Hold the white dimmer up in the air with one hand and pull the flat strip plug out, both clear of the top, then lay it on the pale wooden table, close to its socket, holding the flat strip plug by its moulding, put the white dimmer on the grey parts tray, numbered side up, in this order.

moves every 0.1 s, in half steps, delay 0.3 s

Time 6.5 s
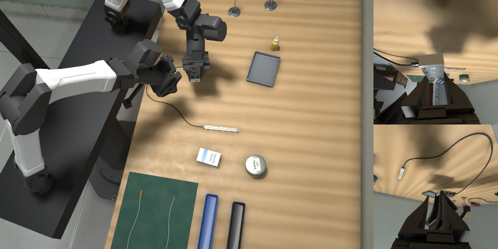C568 R475741387567565534455499589032 L492757391498575434600507506034

R549514573494488498500 L554476500485466564500
R534518559 L548478500486468560500
R523522545 L537480499487470557500
R516524535493492504500 L525480500489474549500
R509524527 L514482502491478543500
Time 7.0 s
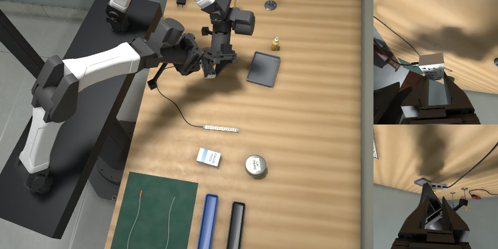C568 R492737404571559539452500588032 L505754393490570429590536522034

R503526521 L508484500490482537500
R501526519493494504500 L509488498492486531500
hold
hold
R491524510
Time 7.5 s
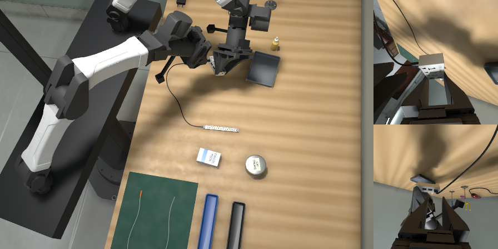C568 R497736408571559540451501587032 L512752393486565425578554531034

L497496497
hold
L501498496494496507500
hold
hold
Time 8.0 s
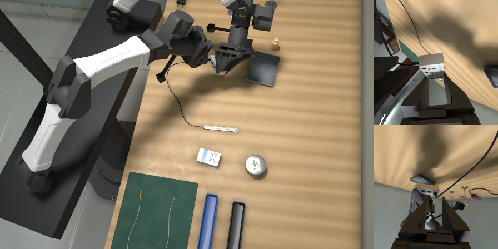C568 R498737409570559539451501587032 L512751394484563424574559533034

R503534505501498504488
R514542502505502505500
R522542504509504504500
R530538506
R529532510509504504500
R529522508
R525522507 L497498495
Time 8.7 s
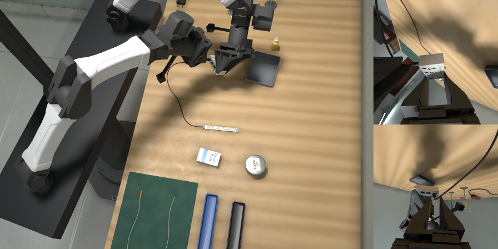C568 R498738408570560539451500587020 L512751394483563424574559533034

R520524503503502505500
R516524500
hold
hold
hold
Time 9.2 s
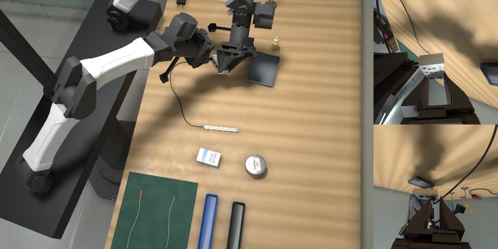C568 R501740410570559540451498587020 L513751394486563424575557533034

R513498497503500497506
R512476493504496491500
R513464491505496487500
R511460488504496485500
R512454487504496486500
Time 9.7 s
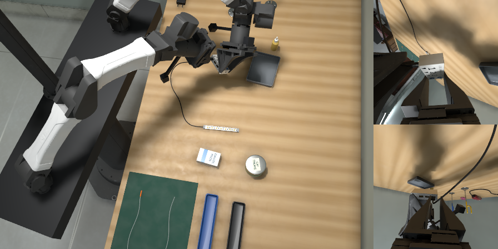C568 R501740410569560540451498587026 L514751394486563424575557533034

hold
R519432499
hold
hold
hold
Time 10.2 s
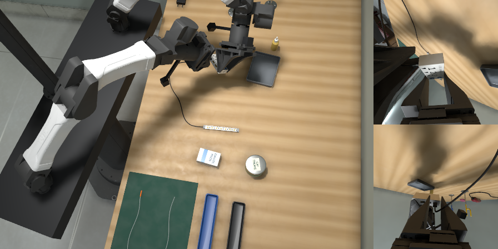C568 R501742409570559541450500587026 L513751394485563424574558534034

R511482497501498496500
R511504499498498499500
R514514502498498501500
R516520502495498503500
hold
R509534496
hold
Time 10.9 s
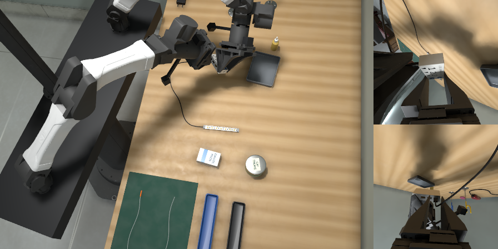C568 R501740409571557541450500586026 L513751394485563424574558534034

hold
hold
hold
hold
R504524493495498505474
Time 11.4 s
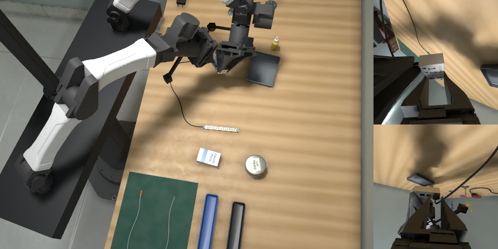C568 R503740410571557542449500586026 L513751394485563424574558534034

hold
hold
hold
R503516497498498501500 L499502496497500503500
R501498502500498500500 L510506503501500496500
R497486503502498499500 L518508509503502488500
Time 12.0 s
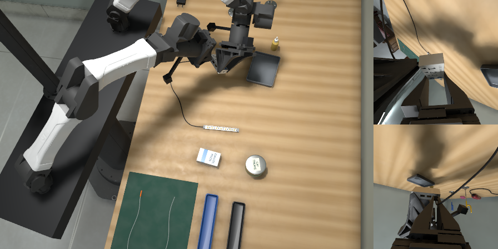C568 R502740411571557542449500586008 L513751395485563424574558534034

R495480505 L528512511505502483500
R491472504 L533514515508502479500
R487466503 L541516517509502475500
R485460500502498499500 L547518518510504471500
R482454499 L550518521510504470500
R478448496 L556520525511504468500
R475442493502498499500 L559520526511504466500
R473438493 L561520526512504464500
R473440493502498499500
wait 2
L529506514
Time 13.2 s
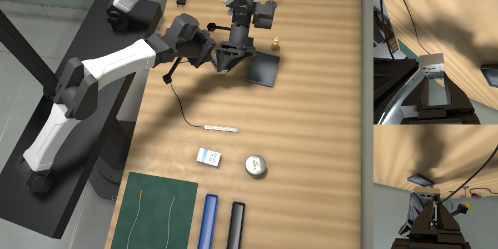C568 R502739411571556542449500586008 L513752395486564424575557534034

hold
hold
hold
R491526502499500504500 L517512506501500496500
R496572499496504507500 L519522507500500500500
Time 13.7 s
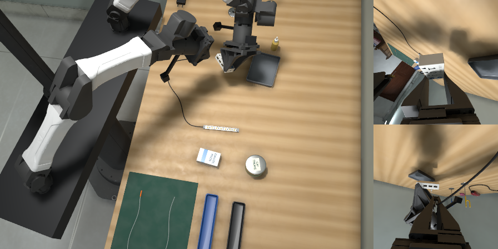C568 R501734410571556543449500586008 L519754397493568427582546535034

R503612495494506509500 L521530508
R512644495494510509500 L520538509499500502500
R520664495 L516538508
R522664493494512509500 L515532506498500501500
R522636495 L518522503496500499500
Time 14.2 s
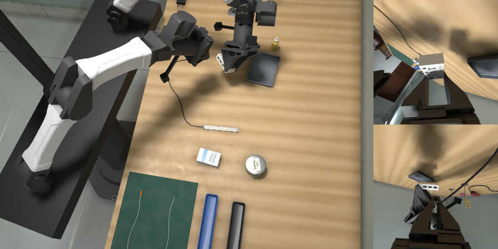C568 R501736410571556542449499586008 L520755397493568427582546535034

R525596500 L518516501495500497500
R530558506 L521512499493500496500
R532532511 L519512499
R532522511 L519512499
R530526506 L519512499
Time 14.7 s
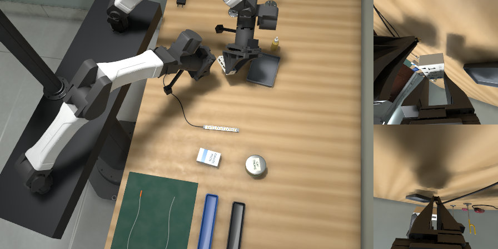C568 R501763408568564536452501588008 L521759398491568427580548535034

R526532503
R523534500
R519532497
R520526495
hold
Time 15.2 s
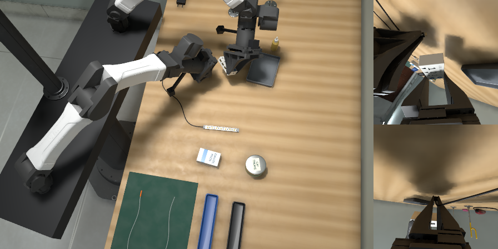C568 R503767410570561538452501588008 L522761399492568427581548535034

hold
R515524491
hold
R513524491502506501519
hold
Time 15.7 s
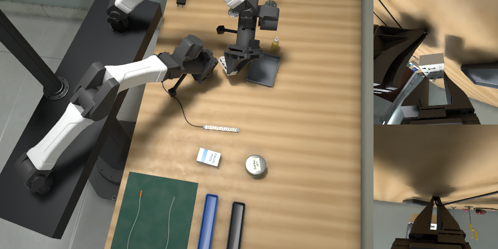C568 R504768411570560538452500588008 L522761399492568427581548535034

hold
hold
hold
hold
R512474495502506499500 L523510500499510489500
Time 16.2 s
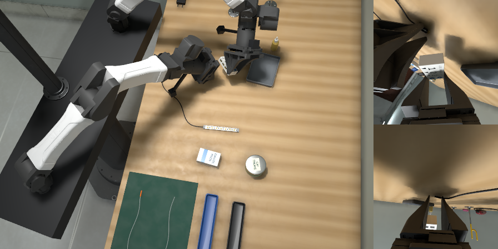C568 R504768411570560538452500588027 L522761399492568427581547535034

R507428496505504497500 L532514502505520483500
R495394495 L548516506509532473500
R478364488 L555520510513538466500
R455340476505502495500 L558524517516544463500
R437334465508502494540 L557526519516546461500
R424354449508502494540 L557528519516548461500
R416384443506502493540 L558528517516548461500
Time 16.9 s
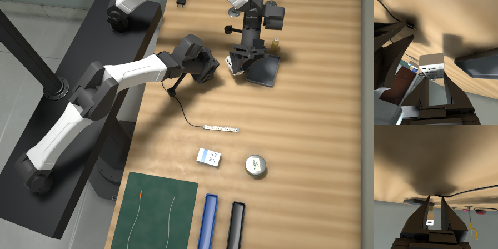C568 R503765410570561538452500588027 L528760398493569428588538528034

R421420448505502495523 L556526517516548461500
R427446454 L554524514516546463500
R442458468 L546522512515542467500
R458460479 L537522510513536473500
R475460491 L525522509511530480500
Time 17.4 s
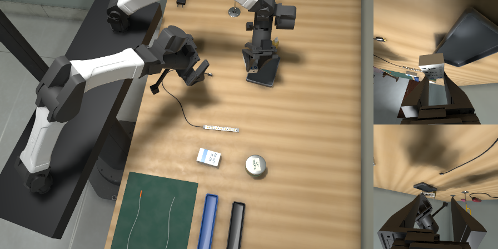C568 R491742401571559539452500588075 L540762400495575434599514509034

L517522506510524486500
hold
hold
hold
hold
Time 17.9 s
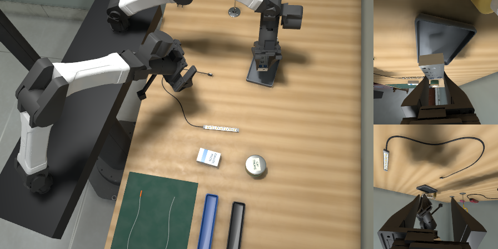C568 R483740395570561538452500588075 L548762402497578438600497492034

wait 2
L496542501506502502500
L491566502507500504500
L489582501509498506500
L485592502
L485588500
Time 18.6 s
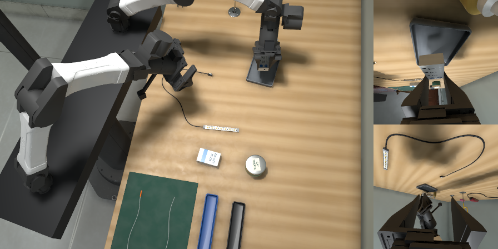C568 R483740395570560538452500588075 L549763402497579439599495488034

L488576499
L492562498
L494552498
L495548497
L490548497
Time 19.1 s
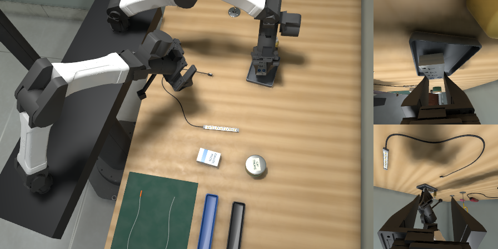C568 R483740395570560538452500588075 L548771403496580441599497488034

hold
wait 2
L492522500503500503500
L498504499500500500520
L500500500
hold
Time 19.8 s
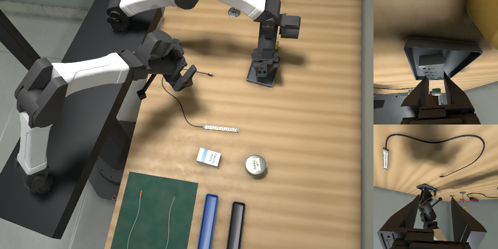C568 R483740396570560538452500588075 L549773402497580440599495489034

hold
L500496500
L508468502499500496500
L514434504500502494500
L515400506498502491500
L515368506
L507346514497502487500
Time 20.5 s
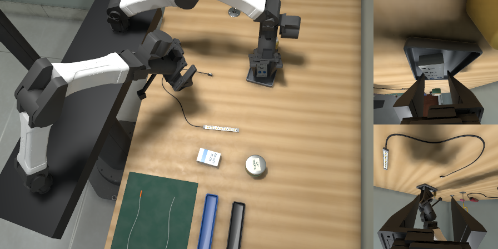C568 R483740396570560538452500588075 L549773403497580440599495489054

L490334524497502489521
L467342545
L448366565
L429408574
L423448573
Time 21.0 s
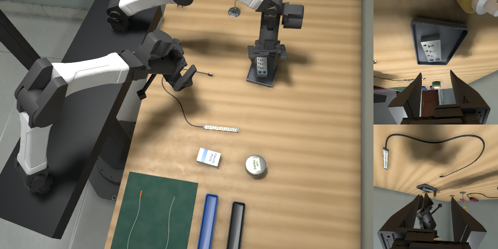C568 R483740396570560538452500588075 L549758404499580440599493488075

L435472559
L452480541
L472480522
L487474509
hold
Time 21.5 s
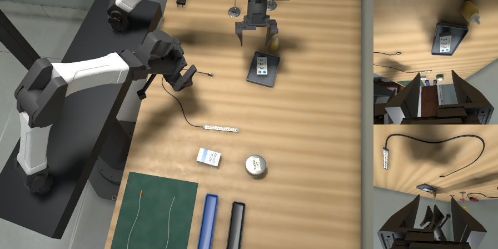C568 R483740396570560538452500588075 L539745416500581441599493490075

hold
hold
hold
hold
hold
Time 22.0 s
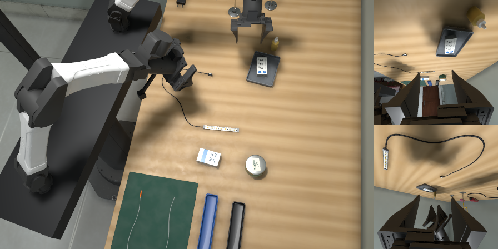C568 R483740396570560538452500588075 L536745418498581441599494489075

hold
hold
hold
hold
hold
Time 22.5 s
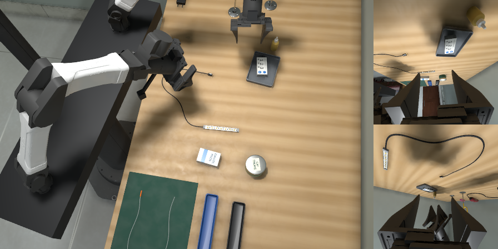C568 R483740396570560538452500588075 L536745418498581441599493488075

hold
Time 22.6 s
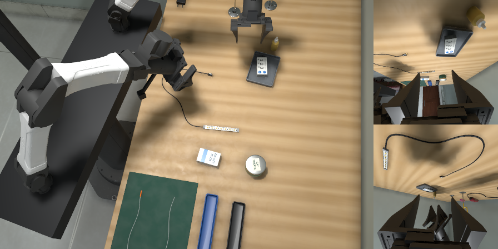C568 R483740396570560538452500588075 L536745418498581441599493488075

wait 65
L502478499495502495500
hold
hold
hold
hold
hold
hold
hold
hold
hold
hold
hold
hold
hold
hold
hold
hold
hold
hold
hold
hold
hold
hold
hold
hold
hold
hold
hold
hold
hold
hold
hold
hold
hold
hold
hold
R499474504
hold
hold
hold
hold
hold
hold
hold
hold
hold
hold
hold
hold
hold
hold
hold
hold
hold
hold
hold
hold
hold
hold
hold
hold
hold
hold
hold
hold
hold
hold
hold
hold
hold
hold
hold
hold
hold
hold
done
